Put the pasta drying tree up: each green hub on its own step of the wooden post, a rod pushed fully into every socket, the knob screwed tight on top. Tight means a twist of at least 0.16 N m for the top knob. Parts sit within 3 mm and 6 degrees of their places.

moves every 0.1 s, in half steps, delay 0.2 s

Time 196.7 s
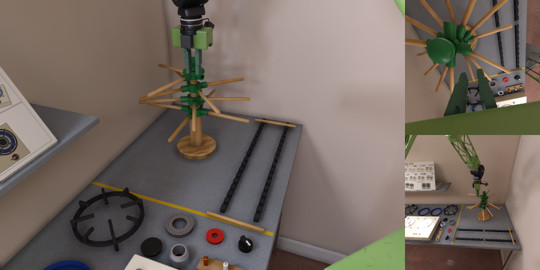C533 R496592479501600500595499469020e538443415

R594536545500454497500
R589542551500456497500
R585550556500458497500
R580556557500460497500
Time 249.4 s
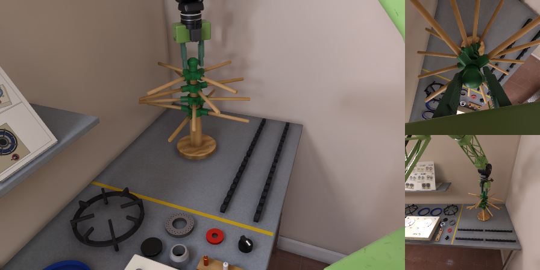C533 R489592495500600500593500536042e534451421

R500498500500500500500
hold
R500498500500506500500
R500498500500526500500
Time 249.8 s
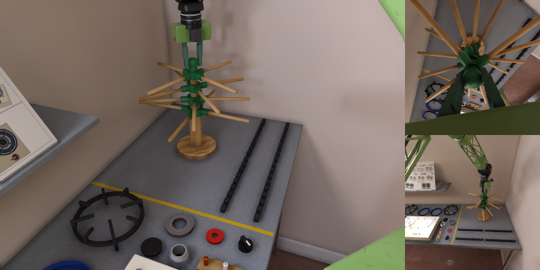C533 R489592495500600500593500536034e534451421

R500498500500546500500
R500498500500564500500
R500498500500576500500
R500498500500580500500
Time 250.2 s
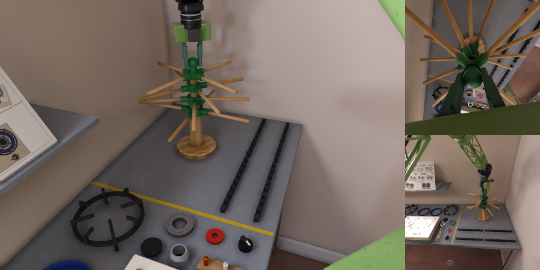C533 R489592495500600500599500510034e534451421

R500498500500580500500
R500498500500580500500
R500498500500582500500
R500498500500576500500
